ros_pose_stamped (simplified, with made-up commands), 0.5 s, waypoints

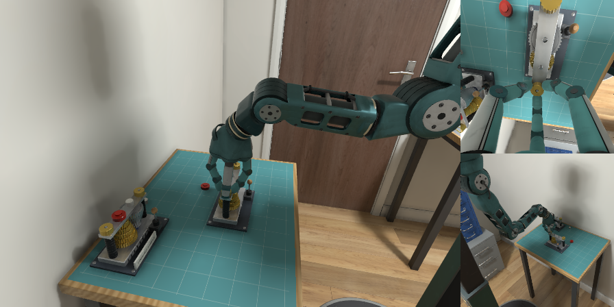R 536 10 105, 8 1 -100, -92 39 -7, 21, tips 0 -19 154, 16 9 153, -16 9 153. Base. Camera 439 497 461, 16 -87 -47, -98 -20 3
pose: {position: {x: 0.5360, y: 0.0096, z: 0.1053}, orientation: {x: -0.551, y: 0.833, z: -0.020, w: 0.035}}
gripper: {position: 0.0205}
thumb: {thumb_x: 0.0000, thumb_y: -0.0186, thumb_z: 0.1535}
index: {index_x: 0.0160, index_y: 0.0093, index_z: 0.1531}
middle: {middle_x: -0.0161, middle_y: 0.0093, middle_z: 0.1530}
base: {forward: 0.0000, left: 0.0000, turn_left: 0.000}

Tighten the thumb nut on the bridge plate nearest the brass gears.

pose: {position: {x: 0.5361, y: 0.0107, z: 0.1045}, orientation: {x: -0.055, y: 0.998, z: -0.001, w: 0.041}}
gripper: {position: 0.0031}
thumb: {thumb_x: 0.0000, thumb_y: -0.0043, thumb_z: 0.1460}
index: {index_x: 0.0028, index_y: 0.0016, index_z: 0.1449}
middle: {middle_x: -0.0016, middle_y: 0.0010, middle_z: 0.1442}
